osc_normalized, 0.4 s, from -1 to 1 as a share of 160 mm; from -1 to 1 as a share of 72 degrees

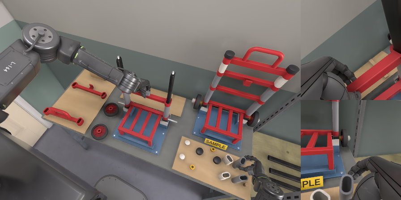R 526 -529 85, 26 50 -83, 88 -47 0, 53, tips 13 7 104, 19 72 106, 5 73 105, -8 34 55, -18 33 51. L 563 17 251, 0 -12 -99, -99 -10 1, 14, tips 13 -24 104, 20 -51 105, 5 -51 105, -9 -36 47, -18 -35 43. Base. Camera 154 -222 890, 50 26 -83, 46 -89 0

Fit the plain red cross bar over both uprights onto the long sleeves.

[0.003, 0.003, -0.008, 0.000, 0.000, 0.000, 0.00, 0.001, 0.047, 0.000, 0.000, -0.035, 0.000, 0.000, -0.046, 0.000, 0.000, 0.000, 0.000, 0.000, 0.000, 0.000, 0.000, -0.003, 0.009, 0.000, 0.000, 0.000, 0.59, -0.009, 0.106, 0.031, 0.007, -0.060, 0.017, 0.005, -0.063, 0.024, 0.000, 0.000, 0.000, 0.000, 0.000, 0.000, 0.000, 0.000, 0.000]
